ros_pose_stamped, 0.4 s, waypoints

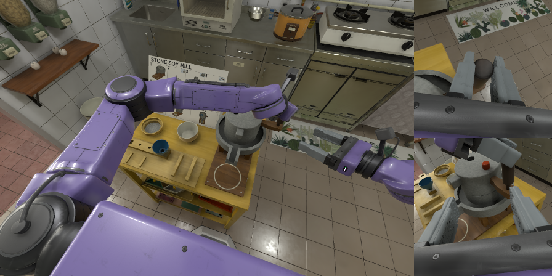R 477 -188 309, 51 80 -31, 84 -54 0, 70. L 590 -116 304, 65 -45 -61, -57 -82 1, 25. Base. Head 18 56. Camera 118 22 725, 53 17 -83, 31 -95 0
right_pose: {position: {x: 0.4768, y: -0.1884, z: 0.3090}, orientation: {x: -0.710, y: -0.389, z: -0.514, w: 0.282}}
right_gripper: {position: 0.0700}
left_pose: {position: {x: 0.5903, y: -0.1157, z: 0.3038}, orientation: {x: 0.858, y: -0.266, z: 0.419, w: 0.133}}
left_gripper: {position: 0.0252}
base: {forward: 0.0000, left: 0.0000, turn_left: 0.000}
head: {pan: 0.316, tilt: 0.976}

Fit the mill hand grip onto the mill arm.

right_pose: {position: {x: 0.4768, y: -0.1884, z: 0.3091}, orientation: {x: -0.710, y: -0.389, z: -0.514, w: 0.282}}
left_pose: {position: {x: 0.5906, y: -0.1160, z: 0.2883}, orientation: {x: 0.857, y: -0.265, z: 0.420, w: 0.134}}
left_gripper: {position: 0.0003}
head: {pan: 0.314, tilt: 0.976}
